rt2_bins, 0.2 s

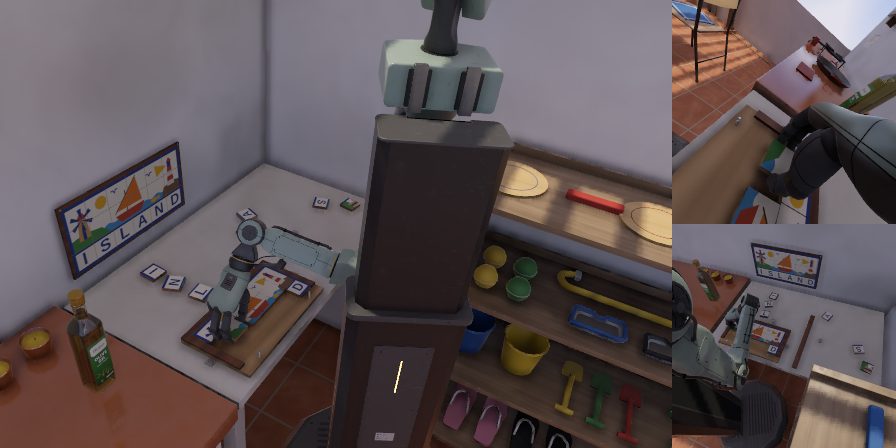R 57 402 48, 0 -1 -100, -88 48 0, 51, tips 20 20 148, 31 90 150, 8 90 150, -14 51 68. Base. Camera -954 224 1145, 81 -6 -59, -1 -100 8

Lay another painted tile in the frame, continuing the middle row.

0 128 128 120 129 127 127 174 128 128 128 128 128 128 128 128 128 128 128 128 128 128 128
